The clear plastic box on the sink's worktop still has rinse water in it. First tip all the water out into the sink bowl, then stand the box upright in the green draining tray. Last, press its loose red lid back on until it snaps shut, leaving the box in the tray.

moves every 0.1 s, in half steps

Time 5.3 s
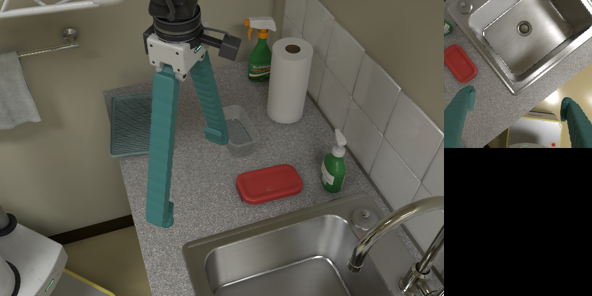C547 R486666385500600500456500410190e363596400

R500500500500500500460
R503506511500502500460
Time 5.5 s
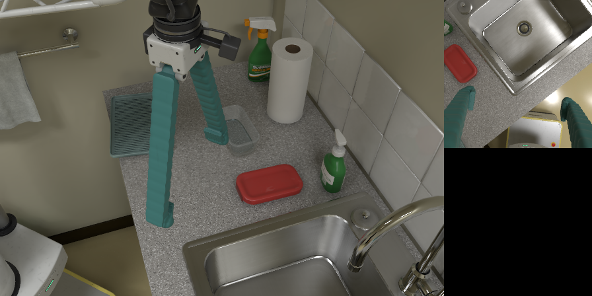C547 R486666385500600500455500410190e363596400

R507514530500506500460
R512524553500512500500
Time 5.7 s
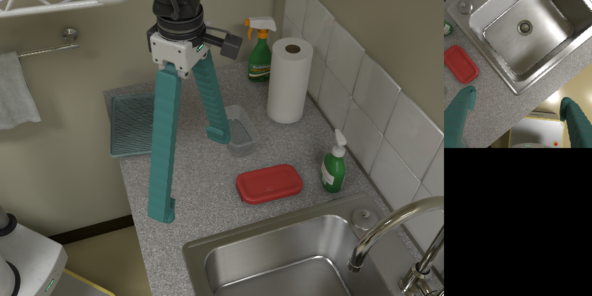C547 R486667388500600500454500411187e363596401

R517536572500516500460
R522544587501518499460
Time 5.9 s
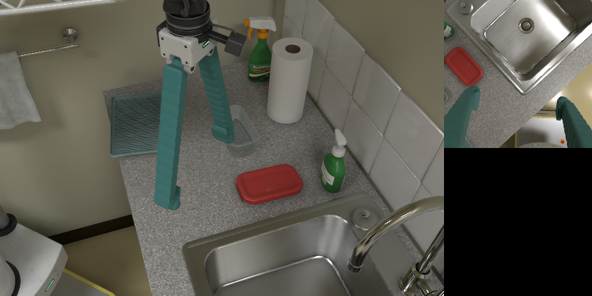C547 R488671395500600499449499414171e364596403

R522544592501520499460
R522544592504520499464
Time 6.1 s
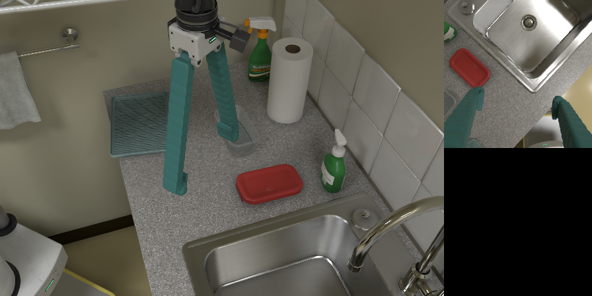C547 R490676405500600498442498418153e365596405

R522546595504520499500
R522546592504520499500
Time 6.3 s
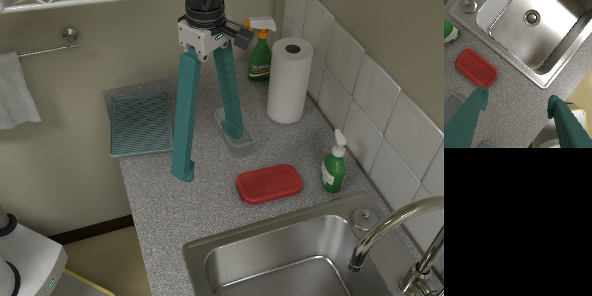C547 R493682417499600498435498424131e367597408

R521546594504520499500
R524546594504520499500
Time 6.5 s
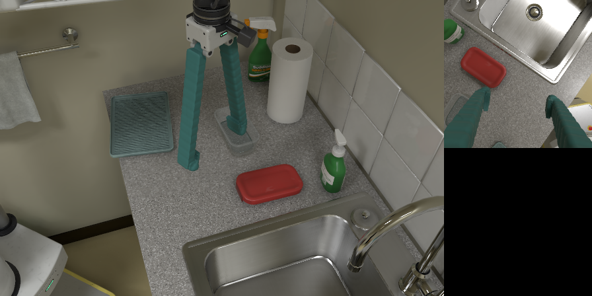C547 R495686425499600498431498428126e369597411

R524544594504520499500
R522544592504520499500
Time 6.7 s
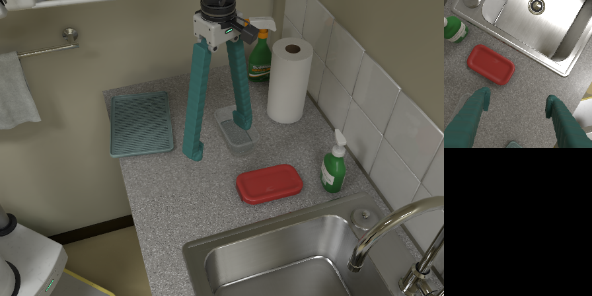C547 R498691437499600498425498434126e373599414

R522546592504520499500
R524548594504520499500
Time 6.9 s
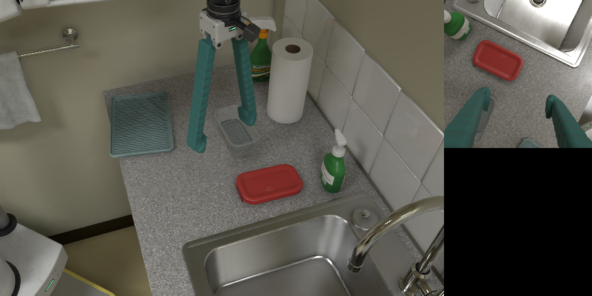C547 R501697447499600498420498440126e376600418

R522546592504520499500
R522544592504520499500
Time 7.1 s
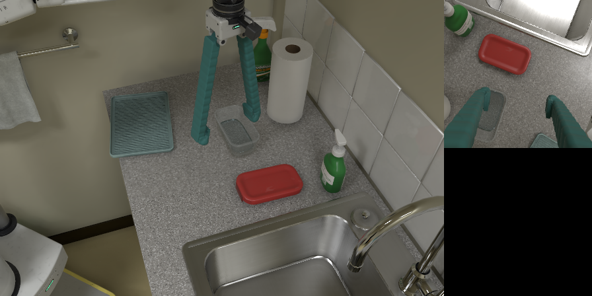C547 R503701457499600498416498446126e380602422

R522544592504520499500
R522546592504520499500
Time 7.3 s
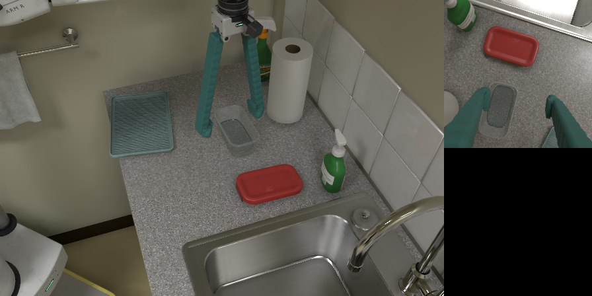C547 R505705465499600498413498451126e384603426

R522544590504520499500
R518536574504516499500
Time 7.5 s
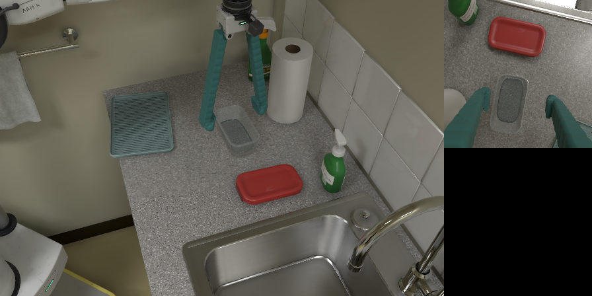C547 R508710474499600498409499458126e388606430

R513526554504512499500
R508514531
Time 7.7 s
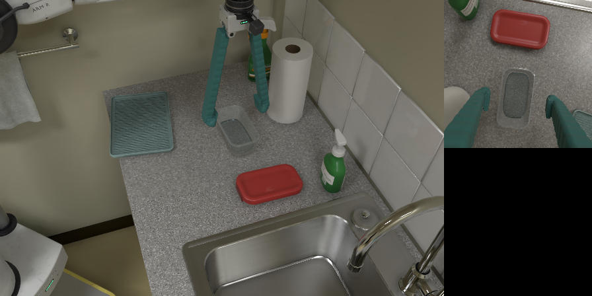C547 R509713481499600499407499463126e391607433

R503506514503502497500
hold
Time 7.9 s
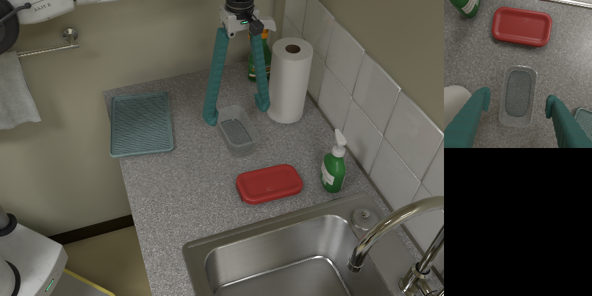C547 R510714482500600499407499463126e391608434

R499498499
hold
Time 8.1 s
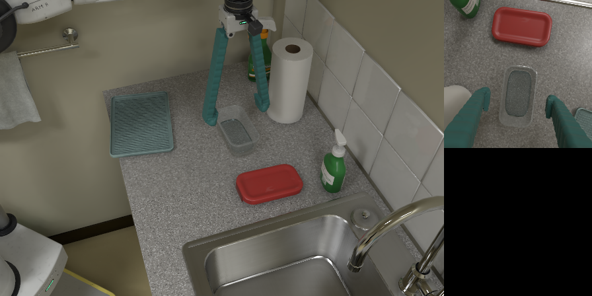C547 R510714482500600500407500463126e390607433

R500502500
R500516500
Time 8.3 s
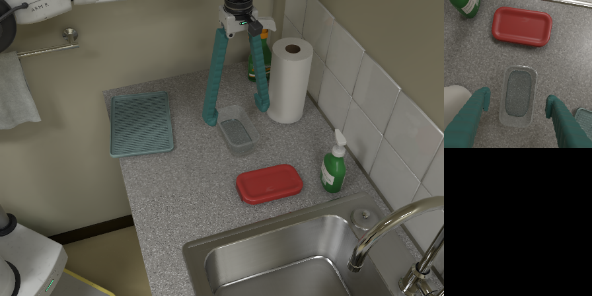C547 R510714482500600500407500463126e390607433

R501532499
R501550499501502501500
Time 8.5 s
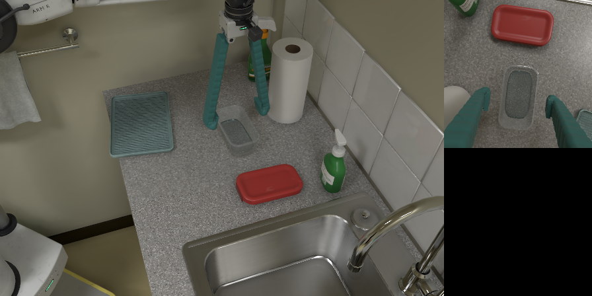C547 R510718482500600500407500463126e391607433

R500558497501502501460
R500552497500500500460
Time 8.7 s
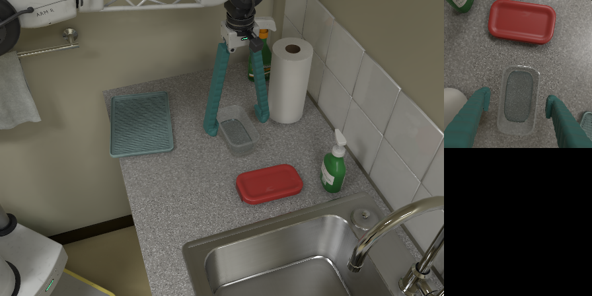C547 R510725482499600500407499464126e392608433

R499534499500500500460
R500516500
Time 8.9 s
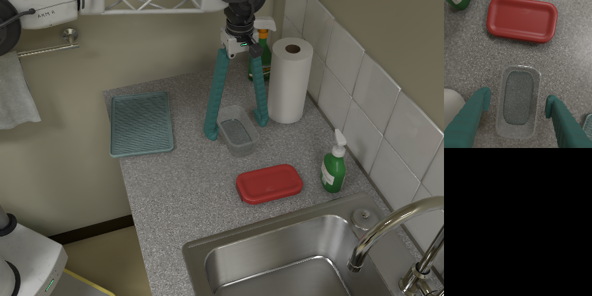C547 R510728482499600500407499464123e392608434

hold
R500500500501500499460
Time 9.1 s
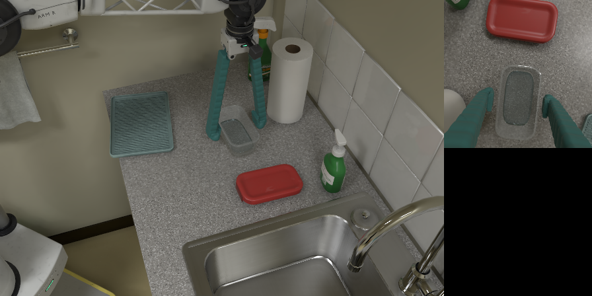C547 R510728482499600500407499464111e392608434

R500500500501500499465
hold
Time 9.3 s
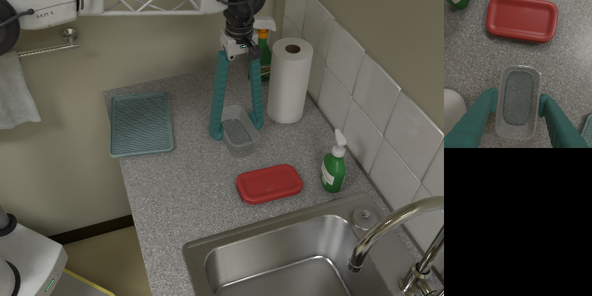C547 R510728482500600501407500464092e392608433

hold
hold
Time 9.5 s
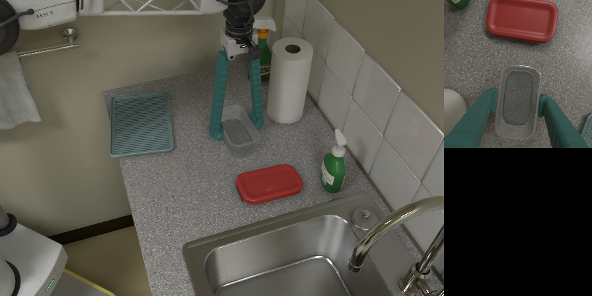C547 R510728482500600501407500464091e392608433

hold
hold
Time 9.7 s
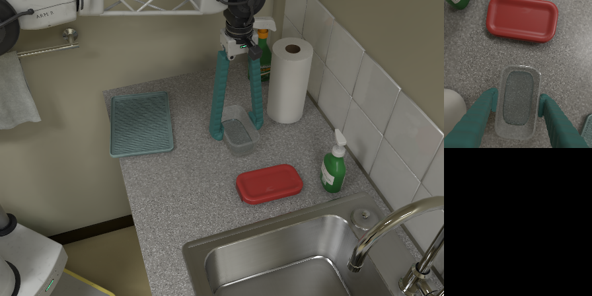C547 R510728482500600501407500464090e392608433

hold
R500482497
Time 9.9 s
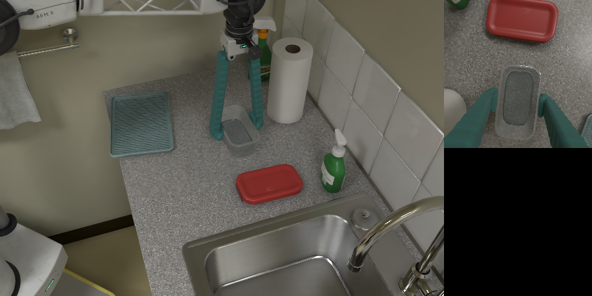C547 R510728482500600501407500464090e392608433

R501462496
R503442486
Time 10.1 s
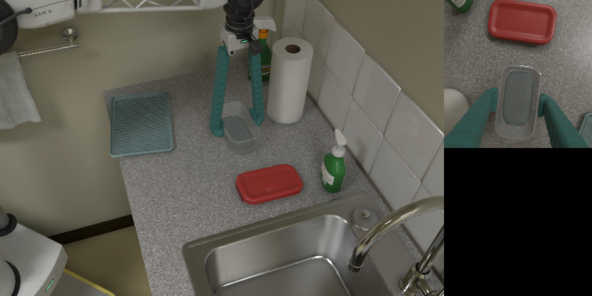C547 R510723481500600501407500464090e391607433

R503436475
R505444470499500501500
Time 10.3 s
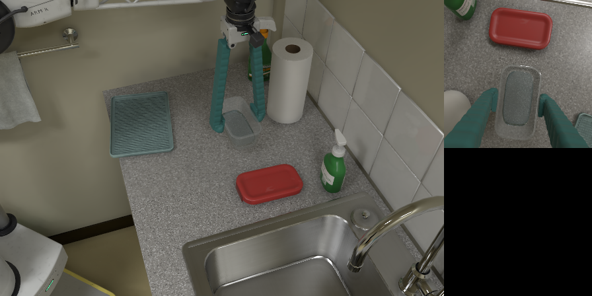C547 R511716478500600501407501464090e390607432

R505464473
R503484483
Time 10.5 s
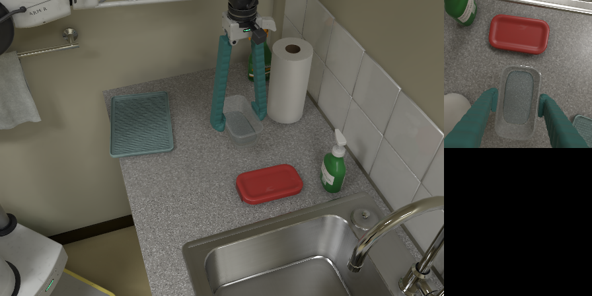C547 R511714476500600501407500464090e391607430

hold
hold
